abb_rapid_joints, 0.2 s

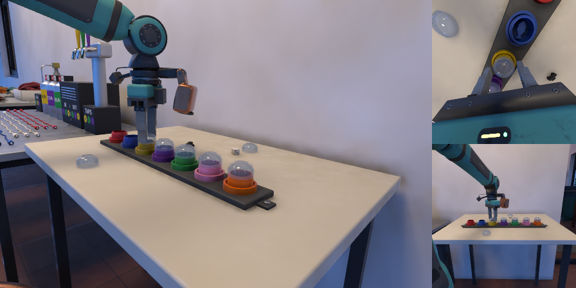R joints 28 -13 121 0 71 37, 458 -211 56, 0 0 -100, 91 42 0, 54. Camera 0 -680 191, 84 50 -23, 52 -86 4
MoveAbsJ [28.1,-12.8,121.0,0.1,71.5,36.7], vmax, fine, tool0;
g_MoveTo 53.8;

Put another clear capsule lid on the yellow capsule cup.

MoveAbsJ [28.1,-12.8,121.0,0.1,71.6,36.7], vmax, fine, tool0;
g_MoveTo 58.8;
